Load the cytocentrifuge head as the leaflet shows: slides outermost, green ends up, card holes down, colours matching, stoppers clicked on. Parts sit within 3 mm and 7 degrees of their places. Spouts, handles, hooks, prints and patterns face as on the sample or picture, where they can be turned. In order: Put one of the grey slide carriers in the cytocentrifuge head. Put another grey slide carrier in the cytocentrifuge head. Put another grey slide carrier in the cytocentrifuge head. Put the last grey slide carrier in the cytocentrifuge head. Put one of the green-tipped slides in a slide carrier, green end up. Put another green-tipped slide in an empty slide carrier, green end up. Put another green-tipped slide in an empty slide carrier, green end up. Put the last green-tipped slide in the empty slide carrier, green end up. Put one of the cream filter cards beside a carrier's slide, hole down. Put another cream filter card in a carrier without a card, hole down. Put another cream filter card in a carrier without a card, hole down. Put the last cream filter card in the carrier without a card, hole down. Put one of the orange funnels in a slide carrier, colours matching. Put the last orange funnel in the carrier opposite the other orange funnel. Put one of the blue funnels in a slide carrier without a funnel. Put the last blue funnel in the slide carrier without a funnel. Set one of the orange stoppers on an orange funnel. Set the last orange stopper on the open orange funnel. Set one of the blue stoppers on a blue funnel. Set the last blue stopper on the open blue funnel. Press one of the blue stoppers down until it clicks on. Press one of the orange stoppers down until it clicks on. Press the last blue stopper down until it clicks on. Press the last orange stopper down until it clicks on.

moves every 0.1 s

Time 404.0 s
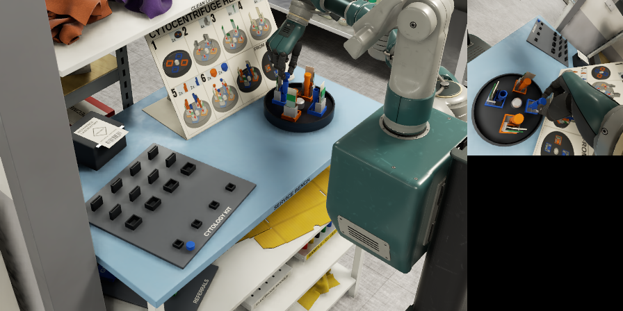C540 R531749635502600499432501426006t515531624i515560626m507545563r490543556l478542551e585693586

hold
hold
R501499496
hold
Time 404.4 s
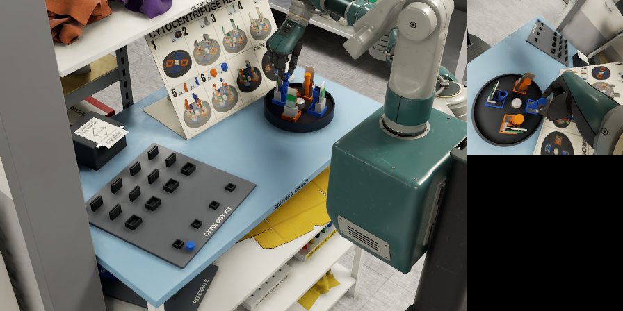C540 R531749634502600499432501426006t515531624i515560626m507545563r490543556l478542551e585693586

hold
hold
hold
R500500497502500499500
